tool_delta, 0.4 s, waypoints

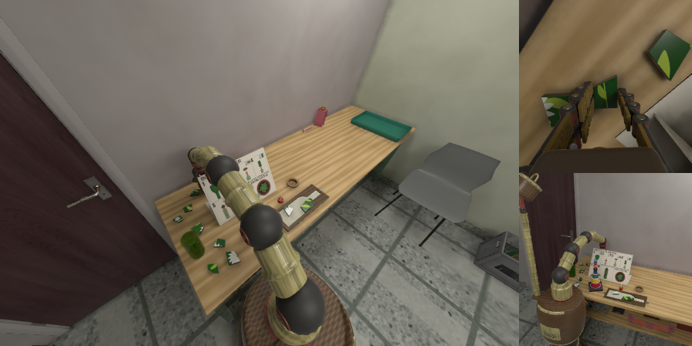R -336 862 722, 0 100 0, 99 0 -12, 36. Base. Camera 891, 0 70 71, 100 0 0

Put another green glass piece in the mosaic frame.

R501501491501500500495 B500500500
